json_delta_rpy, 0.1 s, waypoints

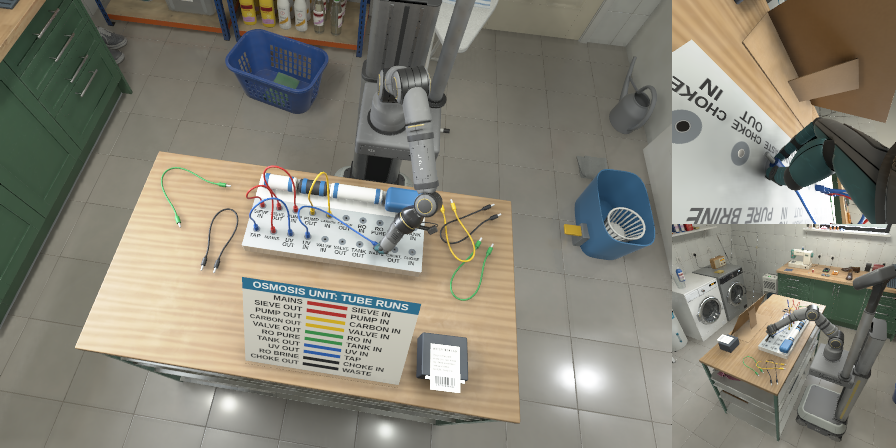R 564 13 59, -19 -36 -91, 88 -47 1, 4, tips 14 26 105, 13 47 106, 6 38 53. Base. Camera 1078 -64 1191, -45 -5 -89, -14 99 2

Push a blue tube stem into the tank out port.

{"arm": {"position": {"x": -0.2, "y": -0.5, "z": 0.2}, "grip": 0.00, "thumb": {"thumb_x": 0.0, "thumb_y": 2.5, "thumb_z": -0.5}, "index": {"index_x": 0.5, "index_y": -2.5, "index_z": -1.0}, "middle": {"middle_x": 0.0, "middle_y": 0.0, "middle_z": -0.1}}, "base": {"forward": 0.2, "left": -0.7, "turn_left": 0.1}}
